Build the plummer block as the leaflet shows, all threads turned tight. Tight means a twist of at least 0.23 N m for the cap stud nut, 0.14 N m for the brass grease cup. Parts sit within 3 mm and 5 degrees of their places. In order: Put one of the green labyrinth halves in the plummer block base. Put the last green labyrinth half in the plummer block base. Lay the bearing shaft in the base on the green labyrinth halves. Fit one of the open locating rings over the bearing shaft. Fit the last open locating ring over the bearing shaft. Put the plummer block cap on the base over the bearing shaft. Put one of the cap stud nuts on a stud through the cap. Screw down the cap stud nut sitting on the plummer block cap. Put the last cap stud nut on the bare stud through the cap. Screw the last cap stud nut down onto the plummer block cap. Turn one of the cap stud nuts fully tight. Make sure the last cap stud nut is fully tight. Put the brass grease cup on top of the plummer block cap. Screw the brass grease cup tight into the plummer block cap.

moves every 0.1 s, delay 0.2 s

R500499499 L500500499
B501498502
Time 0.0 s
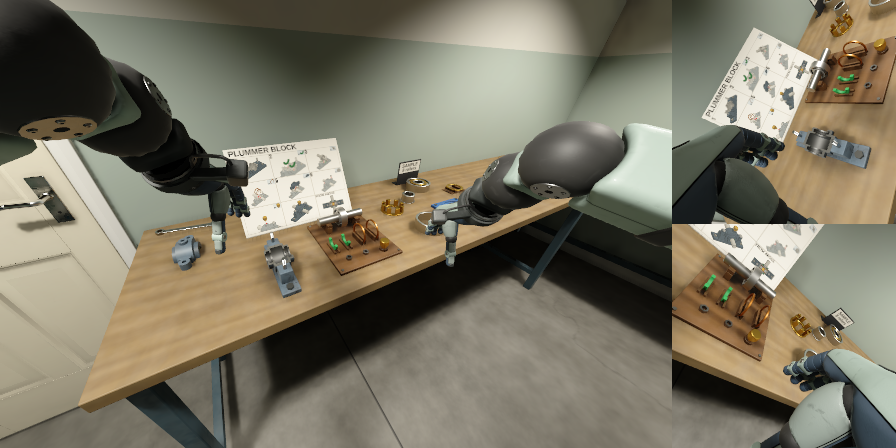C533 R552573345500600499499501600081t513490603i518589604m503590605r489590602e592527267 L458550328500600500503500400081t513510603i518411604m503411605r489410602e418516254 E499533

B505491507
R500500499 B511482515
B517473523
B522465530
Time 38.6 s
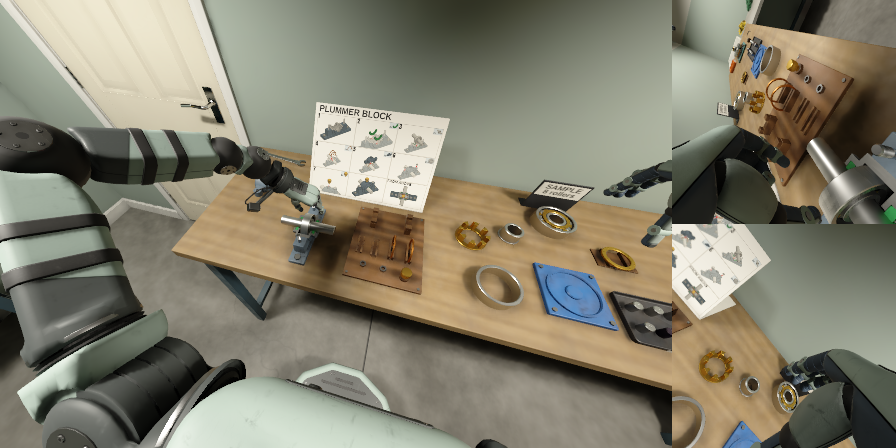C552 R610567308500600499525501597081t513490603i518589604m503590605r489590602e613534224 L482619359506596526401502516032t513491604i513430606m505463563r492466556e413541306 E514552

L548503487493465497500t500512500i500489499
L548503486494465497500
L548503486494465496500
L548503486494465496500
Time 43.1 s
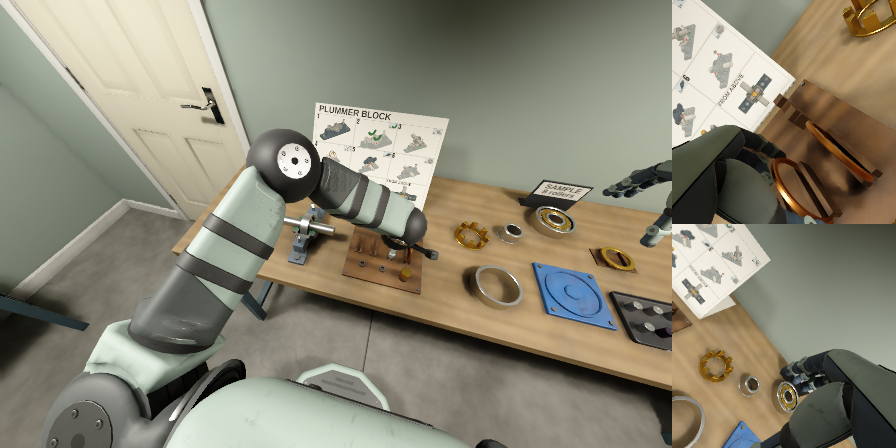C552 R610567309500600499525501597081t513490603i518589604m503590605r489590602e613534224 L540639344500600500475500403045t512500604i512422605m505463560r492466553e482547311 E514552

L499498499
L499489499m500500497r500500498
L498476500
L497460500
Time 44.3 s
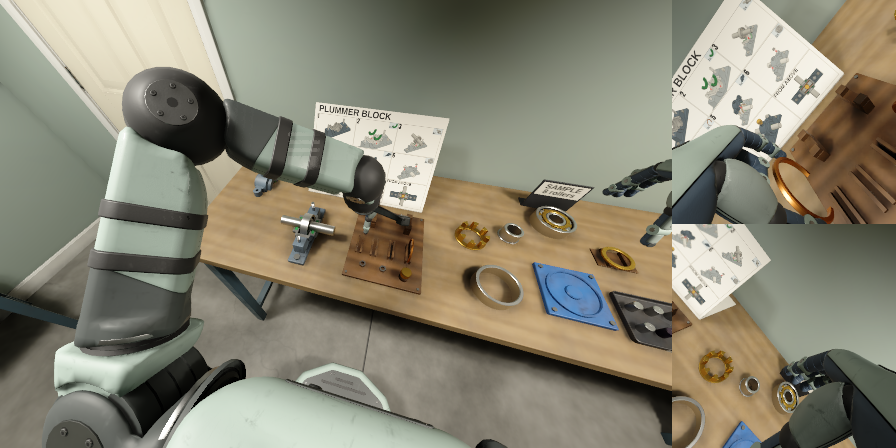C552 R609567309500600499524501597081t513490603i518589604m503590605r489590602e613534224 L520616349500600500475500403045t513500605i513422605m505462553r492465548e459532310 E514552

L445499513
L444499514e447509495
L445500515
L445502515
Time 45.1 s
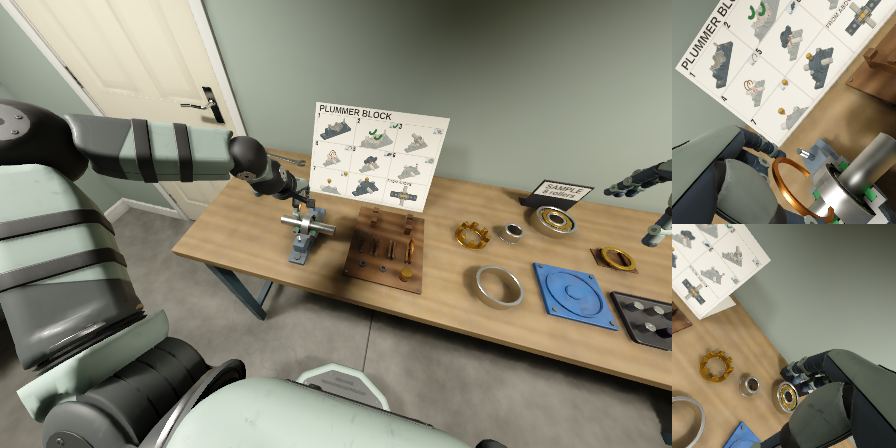C552 R610567308500600499524501597081t513490603i518589604m503590605r489590602e613534224 L473618361500600499475500403045t513500604i513422605m505462553r492464547e417537305 E514552

hold
L500500499
hold
hold
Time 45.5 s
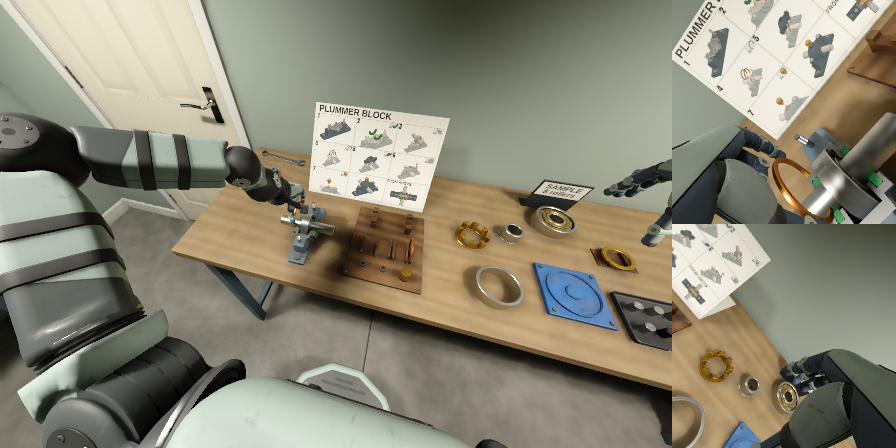C552 R610567309500600499525501597081t513490603i518589604m503590605r489590602e613534224 L471623362500600500475500403045t513500604i513423605m505462553r492464547e414540306 E514552

L500499499
L501499499
hold
hold
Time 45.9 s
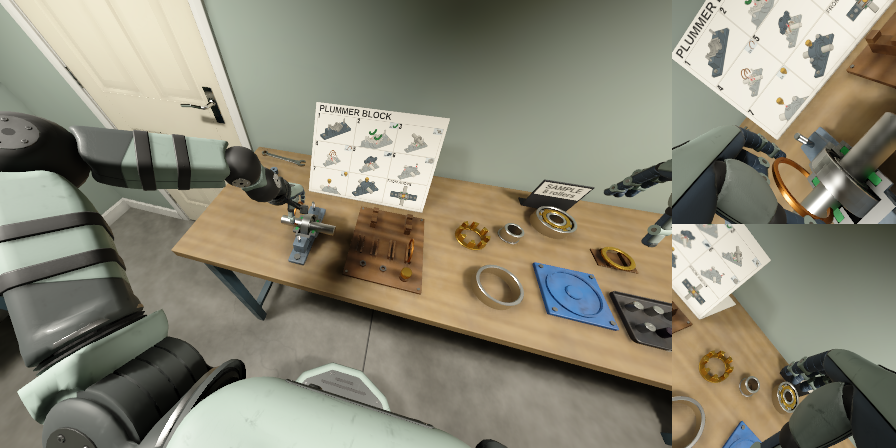C552 R610567309500600499525501597081t513490603i518589604m503590605r489590602e613534224 L471623362500600500475500403045t512500604i513423605m505462553r492463547e414540306 E514552

hold
L502501498
L504503497
L505507497
L504510498500499500500
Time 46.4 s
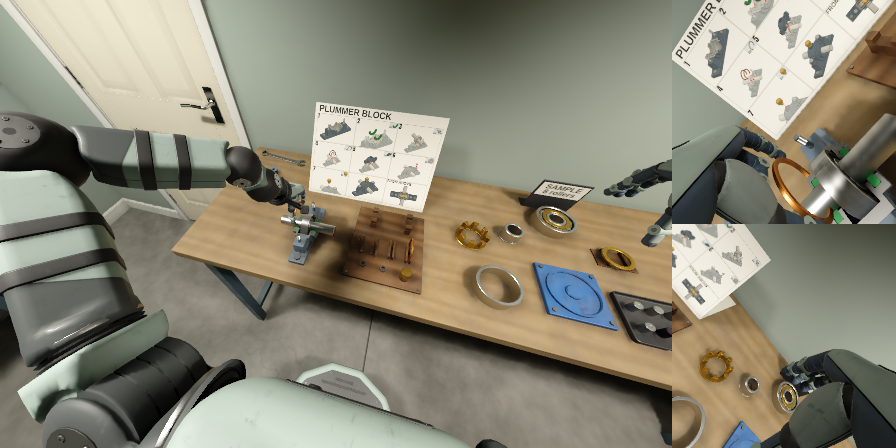C552 R610567309500600499525501597081t513490603i518589604m503590605r489590602e613534224 L471623362500600500475500403045t512500604i513423605m505462553r492463547e414540306 E514552

L502513498
L500513499
L499513499
L499513499
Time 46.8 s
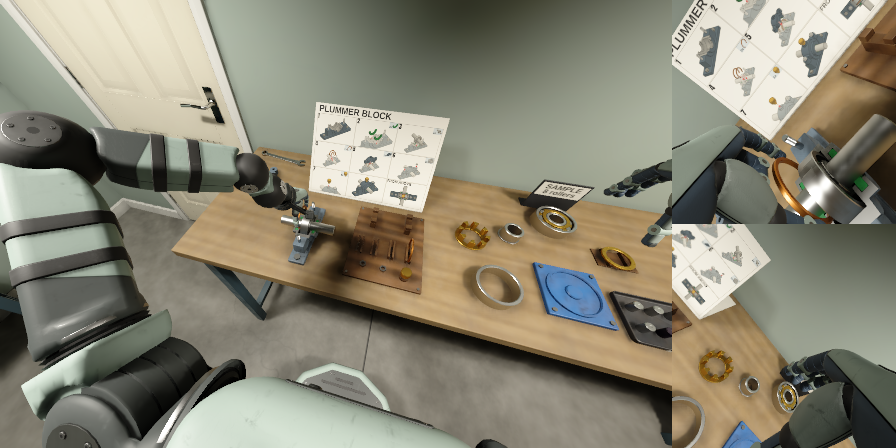C552 R610567309500600499525501597081t513490603i518589604m503590605r489590602e613534224 L473627361500600500475500403045t512500604i513423605m505462553r492463547e417541308 E514552

L499512499
L499510499t501492501i500507501
L499506499t500497500i500502500
Lt500501500i500499500
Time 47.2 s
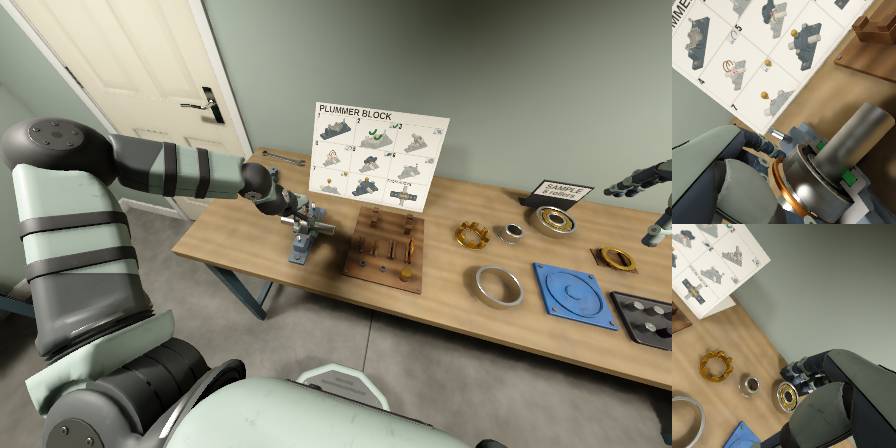C552 R610567308500600499525501597081t513490603i518589604m503590605r489590602e613534224 L473633361500600500475500403045t512500604i513423605m505462553r492463547e418544310 E514552

hold
Lt500501500
Lt500501500i500499500
Lt500503500i500497500
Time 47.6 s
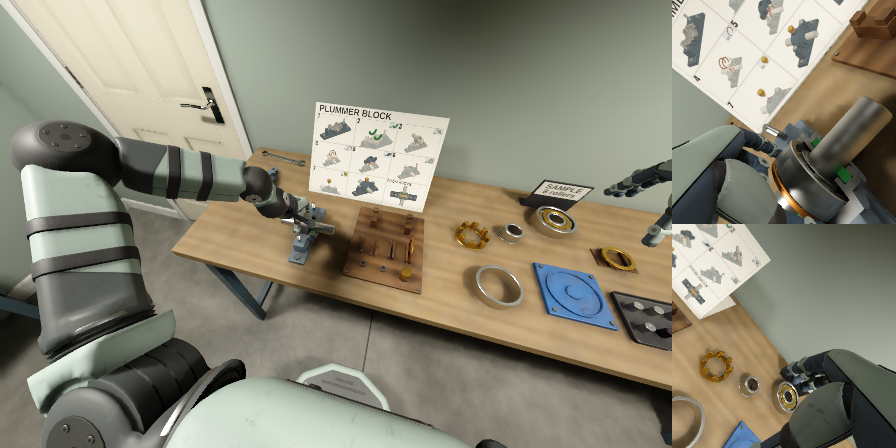C552 R610567308500600499525501597081t513490603i518589604m503590605r489590602e613534224 L473635361500600500475500403048t512501604i513421605m505462553r492463547e418545311 E514552

Lt500505500i500493500m500501503r500501502
Lt500504500i500495500m500500505r500502505
Lt500502500i500498500m500500505r500502505
Lm500500505r500502506
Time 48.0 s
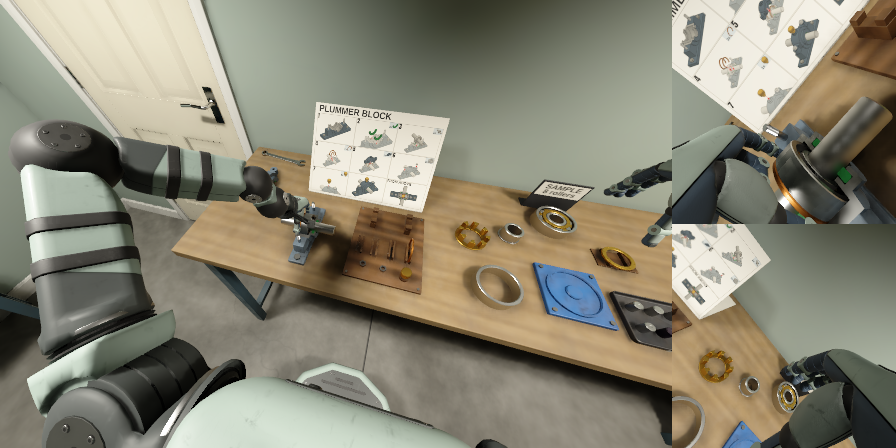C552 R610567308500600499525501597081t513490603i518589604m503590605r489590602e613534224 L473635361500600500475500403052t512504604i512417605m505463553r492464547e418545311 E514552

Lm500500504r500501504
Li500499500m500501504
hold
Lr500500501
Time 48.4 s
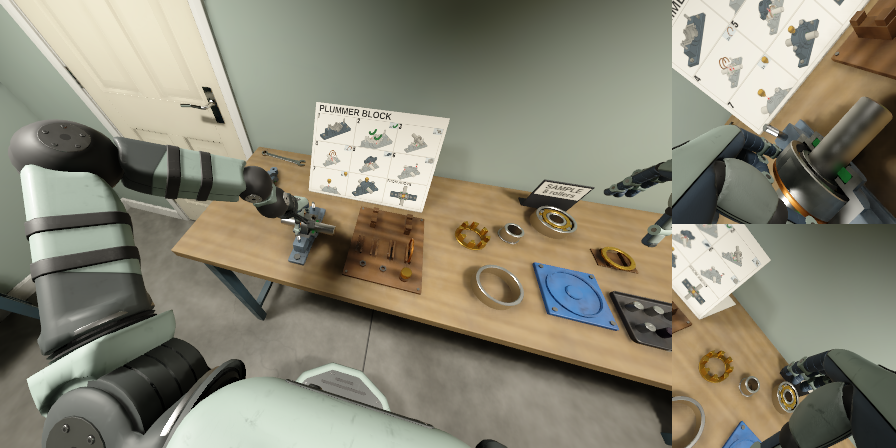C552 R610567308500600499525501597081t513490603i518589604m503590605r489590602e613534224 L473635361500600500475500403054t512506604i513417606m505463560r492466554e418545311 E514552

L500498499i500498499
L500490499
L502481498e497493495
L512478489i500499500
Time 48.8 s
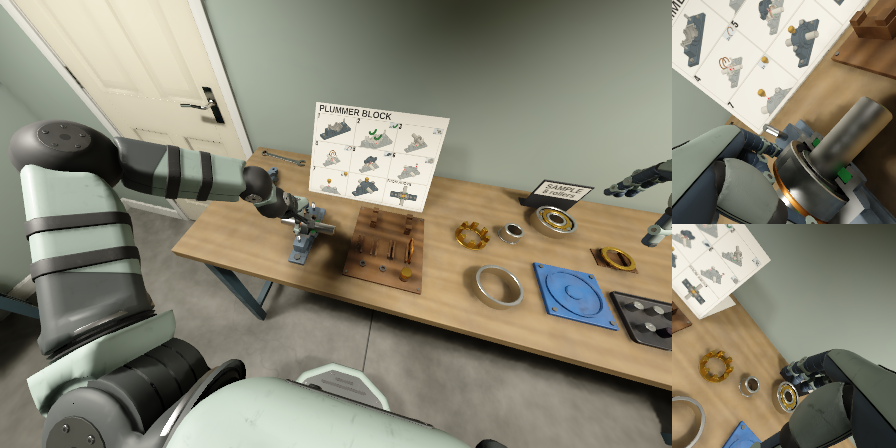C552 R610567308500600499525501597081t513490603i518589604m503590605r489590602e613534224 L473635361500600500475500403054t512506604i512416605m505464562r492466555e418545311 E514552

L525481480
L534488474
L538496471500501500500
L538502471
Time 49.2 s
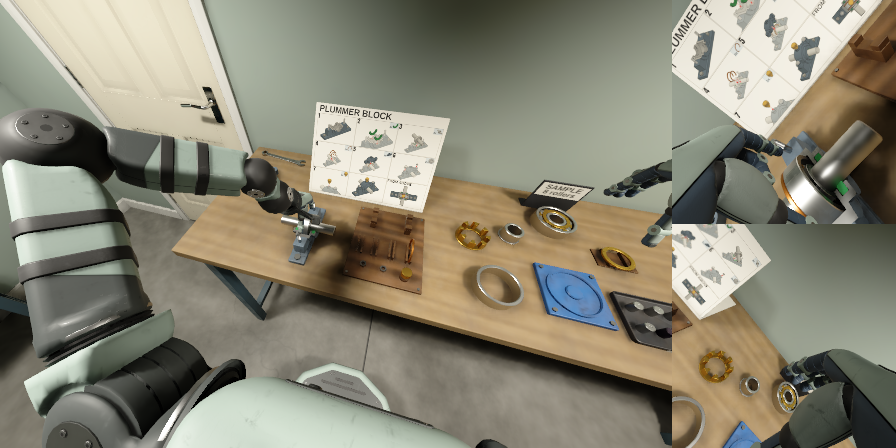C552 R610567308500600499525501597081t513490603i518589604m503590605r489590602e614534224 L479627357500600500475500403055t512506604i512414605m505464562r492466555e421540309 E514552

L535507473
L523522481499500500500
L509534489e521521517
L498526497
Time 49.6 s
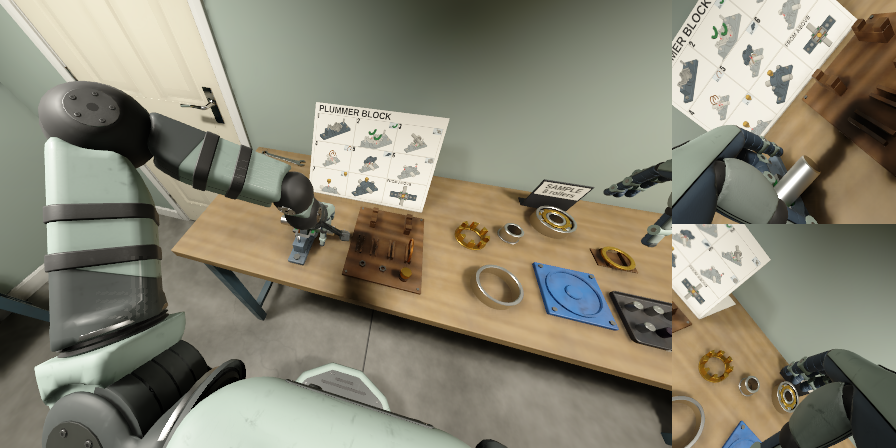C552 R610567309500600499525501597081t513490603i518589604m503590605r489590602e613534224 L494627346500600501475501403055t512506604i512414605m505464562r492466555e437535312 E514552

L493510501
L492500501
L493498500
L493499501
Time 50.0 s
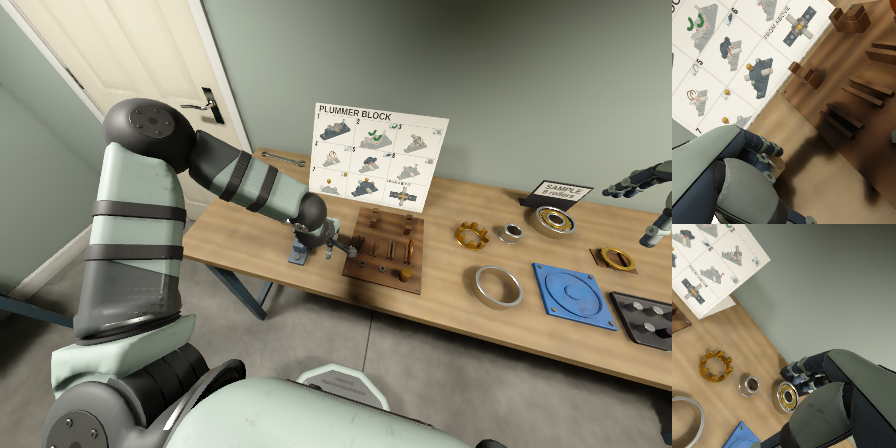C552 R610567309500600499524501597081t513490603i518589604m503590605r489590602e613535223 L496637344500600500475500403055t512506604i512414605m505464562r492466555e442541316 E514552

L492500502
L491500502
L490500502i497500500
hold
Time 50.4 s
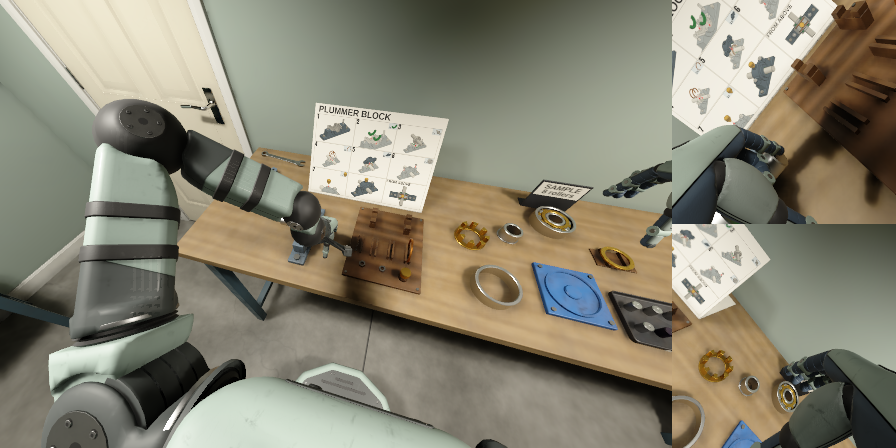C552 R610567309499600499525501597081t513490603i518589604m503590605r489590602e613535224 L494637344500600500474500403055t512506604i515414605m505464562r492466555e439541316 E514552

hold
Li494500499
Lt501501500
L495500500i493500499
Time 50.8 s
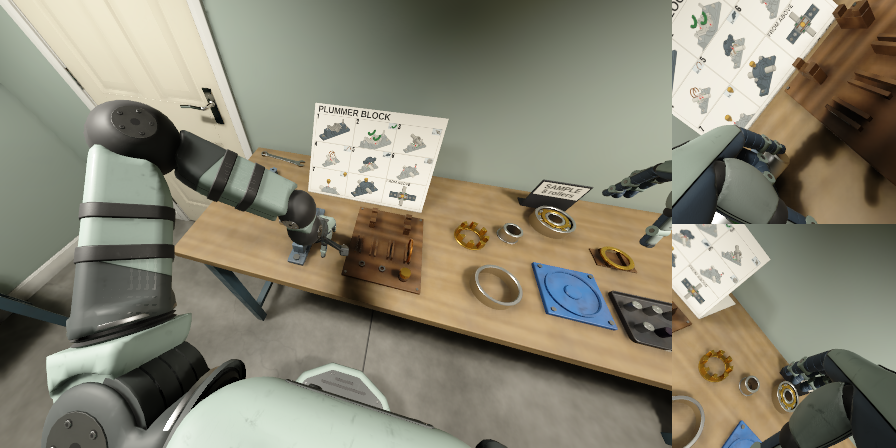C552 R609567309499600499525501597081t513490603i518589604m503590605r489590602e612535224 L492637345500600500473500404055t512506604i517414605m505464562r492466555e437541316 E514552

L504498497i492500499
L515493494
L524478492i494500499
L532465492i500499499
L541468493i503498500
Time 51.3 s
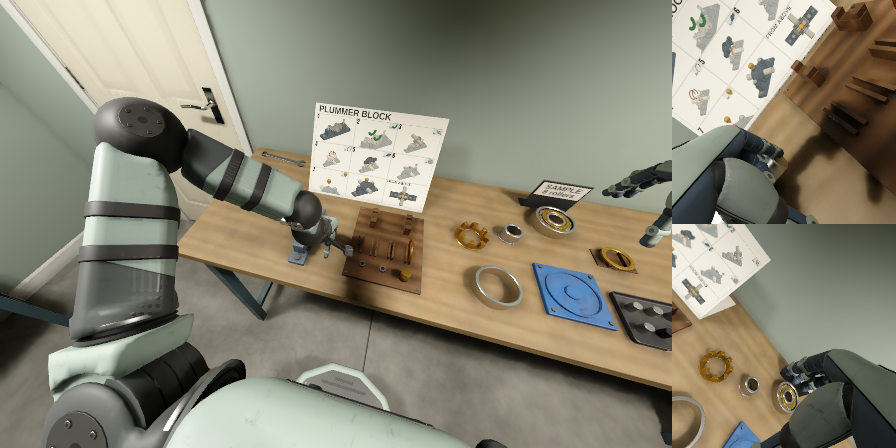C552 R610567308500600499524501597081t513490603i518589604m503590605r489590602e613534223 L496636344500600500474500403055t513507604i510416605m505464562r492466555e442540316 E514552

L549481495
L554492497e547504496
L555497497i501499500e548510496
L554499497
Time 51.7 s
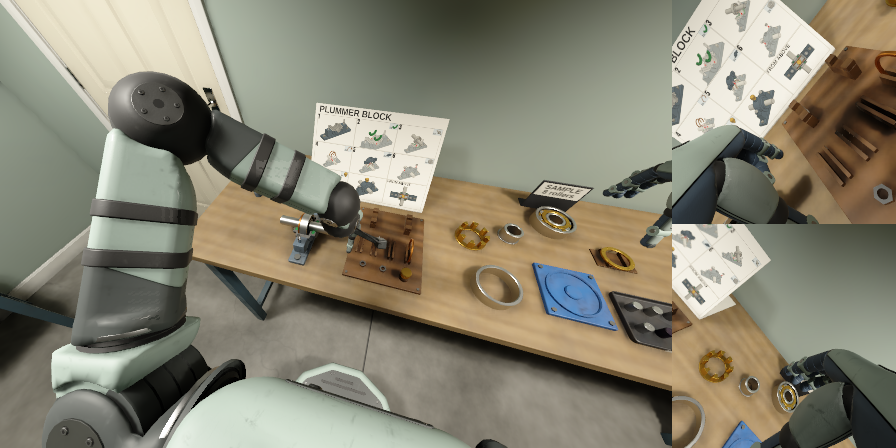C552 R610567309500600499525501597081t513490603i518589604m503590605r489590602e613535224 L513624342500600500475500403055t513507604i511416605m505464562r492466555e456533312 E514552

L554499497
L554500496
L551503496
L535512498
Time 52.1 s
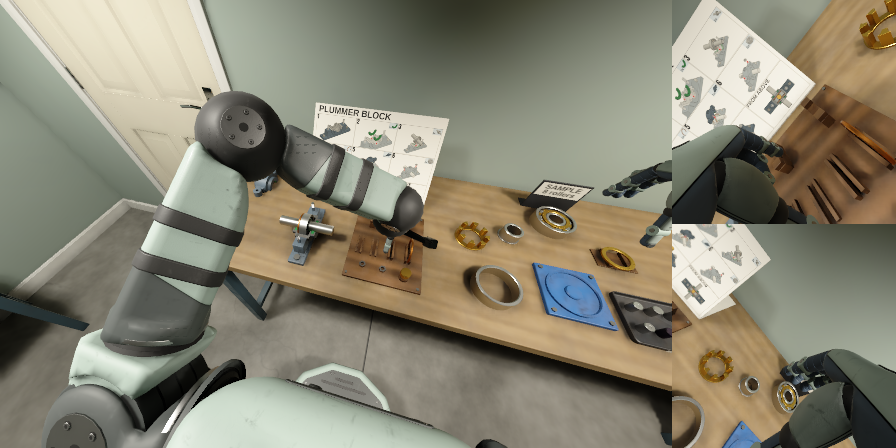C552 R610567308500600499525501597081t513490603i518589604m503590605r489590602e613534224 L536624341500600500475500403056t513507604i512415605m505464562r492466555e476537308 E514552

L516518499
L503514500
hold
hold
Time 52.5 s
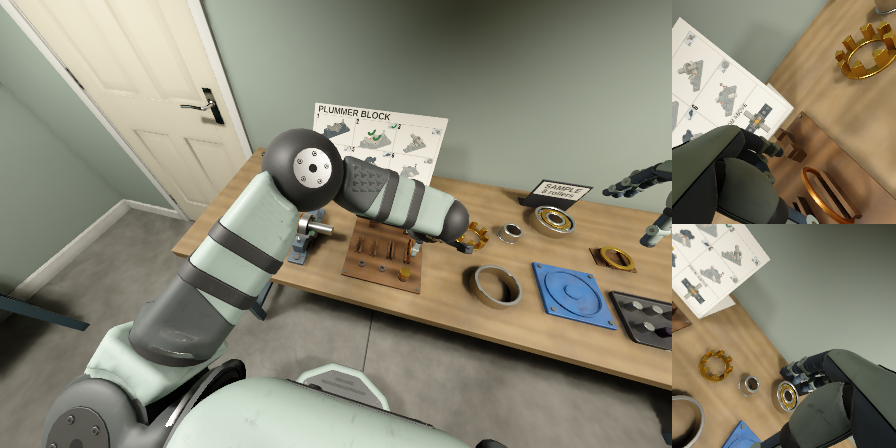C552 R609567309499600499525501597081t513490603i518589604m503590605r489590602e612534224 L552628340500600500475500403056t513507604i512415605m505464562r492466555e489544304 E514552

hold
hold
hold
L498499500
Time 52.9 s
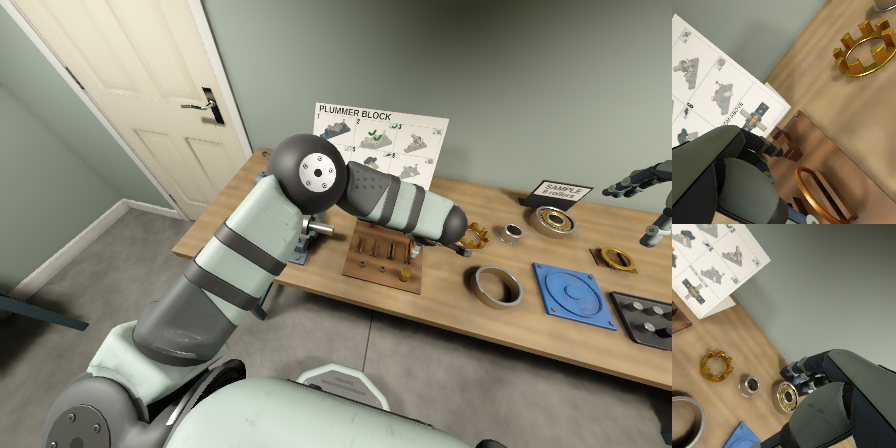C552 R609567309500600499524501597081t513490603i518589604m503590605r489590602e613534224 L552630340500600500475500403056t513507604i512415605m505464562r492466555e490545304 E514552

L497499500
hold
hold
hold
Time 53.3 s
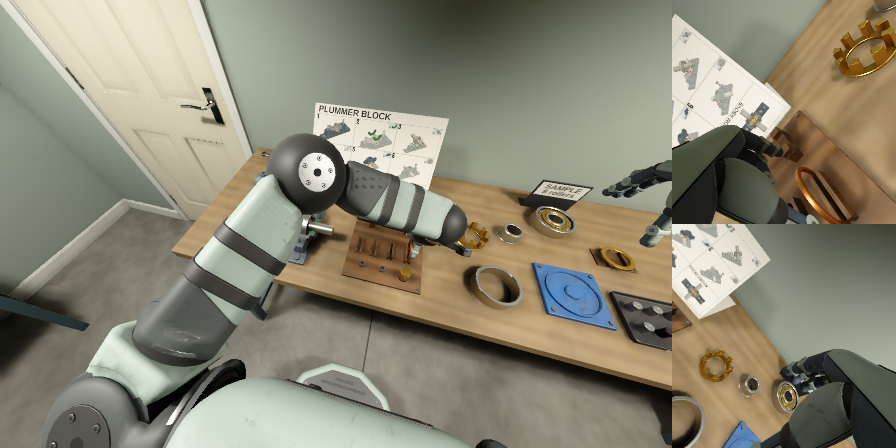C552 R609567309500600499525501597081t513490603i518589604m503590605r489590602e613534224 L552630340500600500475500403056t513507604i512415605m505464562r492466555e490545304 E514552

L498505499
L498510499
L498515499e501516507
L499516500e500520510
L499514500e500517508
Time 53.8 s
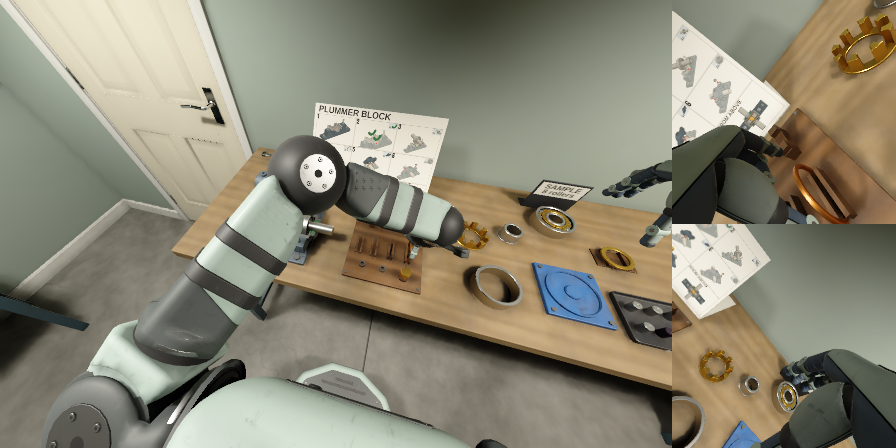C552 R609567309500600499525501597081t513490603i518589604m503590605r489590602e613534224 L551632340500600500475500403056t513507604i512415605m505464562r492466555e490546305 E514552

L499509500e501509503
L498505499
hold
hold
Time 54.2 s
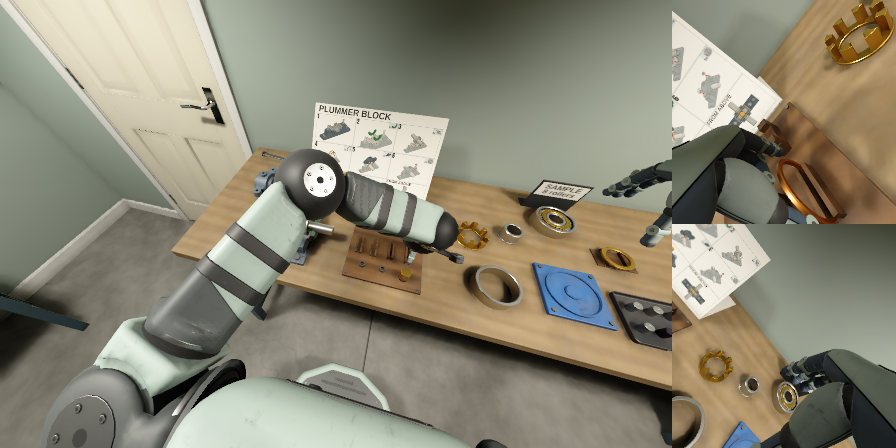C552 R609567309500600499525501597081t513490603i518589604m503590605r489590602e613534224 L551638341500600500475500403056t513507604i512415605m505464562r492466555e490552308 E514552

L499499499t499498500i500501500
Lt499494500i500505500
Lt500494500
Lt500495500i500505500
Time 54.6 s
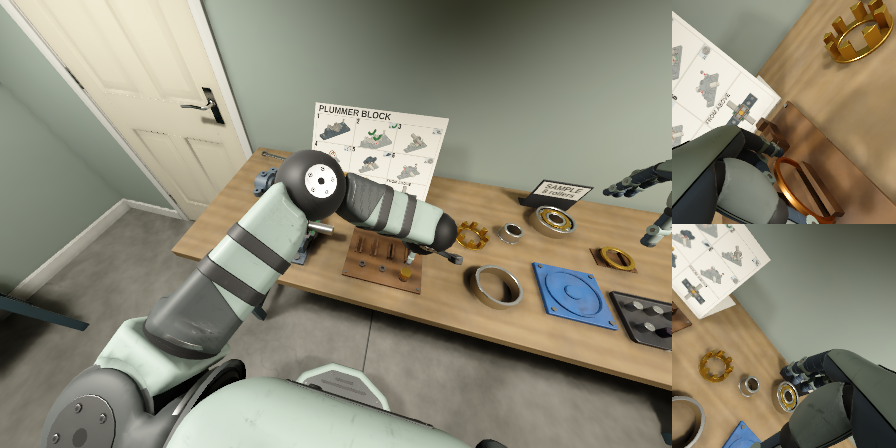C552 R609567309500600499525501597081t513490603i518589604m503590605r489590602e613534224 L551638341500600500475500403054t513506604i512416605m505464562r492466555e490552308 E514552

Lt500495500i500505500
Lt500495500i500505500
Lt500498500i500502500
Lt500494501i500506501m500500499r500500499
Lt501491501i501509501m500500497r500500497
hold
Lt501490501i501510501m500500497
